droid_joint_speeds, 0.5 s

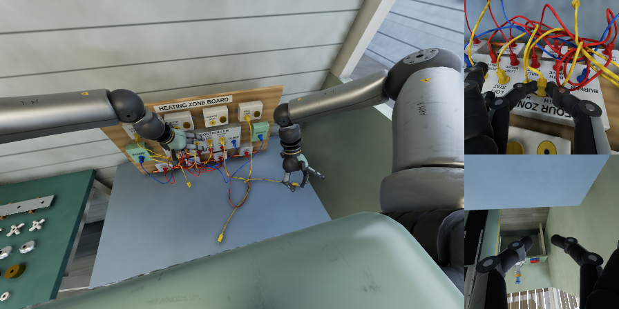R joints 104 44 -136 107 -79 25 -132, 328 -347 187, -57 -14 -81, 13 -99 8, 25, tips 0 -22 145, 23 102 129, 0 21 146, -23 103 129. L joints 102 33 -109 110 -57 -12 70, 572 72 268, 35 -22 -91, 12 97 -19, 6, tips 0 13 143, 23 -79 145, 0 -11 146, -23 -77 145. Torso joints 857. Base. Camera 127 -19 775, 58 -14 -80, -24 -97 0

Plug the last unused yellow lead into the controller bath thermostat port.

[0.00, 0.00, 0.00, 0.00, 0.00, 0.00, 0.00, 0.80, 0.000, 0.000, 0.000, 0.000, 0.000, 0.000, 0.000, 0.000, 0.000, 0.000, 0.000, 0.000, 0.00, 0.00, 0.00, 0.00, 0.00, 0.00, 0.00, 1.00, 0.000, 0.000, 0.000, 0.000, 0.000, 0.000, 0.000, 0.000, 0.000, 0.000, 0.000, 0.000, 0.000, 0.000, 0.000, 0.000]
